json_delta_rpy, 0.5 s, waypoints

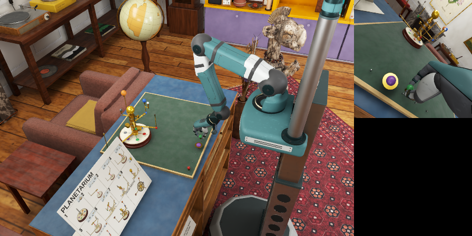R 381 -50 57, 0 -7 -100, 100 -9 0, 5, tips 15 34 124, 15 63 126, 7 44 67. Base. Camera 12 1090 1241, 30 -69 -66, -93 -37 -4

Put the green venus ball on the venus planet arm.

{"arm": {"position": {"x": 53.3, "y": 20.7, "z": 50.6}, "rotation": {"roll": 0.2, "pitch": 0.1, "yaw": 4.6}, "grip": 0.00, "thumb": {"thumb_x": 1.0, "thumb_y": 7.0, "thumb_z": -2.0}, "index": {"index_x": 1.0, "index_y": -7.8, "index_z": -2.0}, "middle": {"middle_x": 0.0, "middle_y": 0.0, "middle_z": -3.5}}}
